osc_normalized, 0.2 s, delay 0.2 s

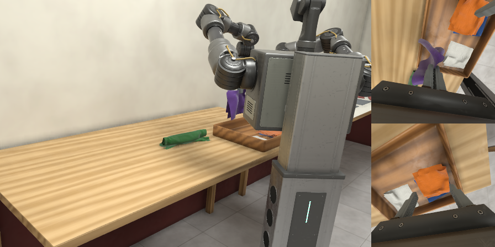R 581 -119 962, 0 0 -100, 50 -87 0, 79. L 525 93 1038, 0 0 -100, -75 -66 0, 3. Base. Camera -1147 540 1346, 95 -10 -28, -9 -99 7

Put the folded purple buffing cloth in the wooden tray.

[0.000, 0.000, 0.000, 0.000, 0.000, 0.000, -0.44, -0.011, -0.002, -0.105, 0.000, 0.000, 0.000, 1.00, 0.000, 0.000, 0.000]
